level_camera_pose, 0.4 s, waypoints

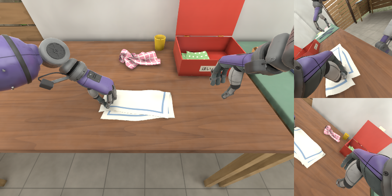R 220 293 298, 0 100 0, -18 0 98, 40, tips 15 19 124, 21 74 125, 4 74 125, -13 75 121. L -149 398 318, 0 100 0, -100 0 3, 0, tips 14 -43 124, 22 -51 125, 4 -50 125, -12 -50 121. Base. Head 0 49. Camera 427, 0 75 66, 100 0 0
R555573325500600500482500598040t500500500i500500500m500500500r500500500 L463599330500600500400500503000t500500500i500500500m500500500r500500500 B500500500 E500500

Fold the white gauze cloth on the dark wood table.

Ri500499500m500500499 L463599329502600500400502502006t501511500i501488501m500490501r499490500
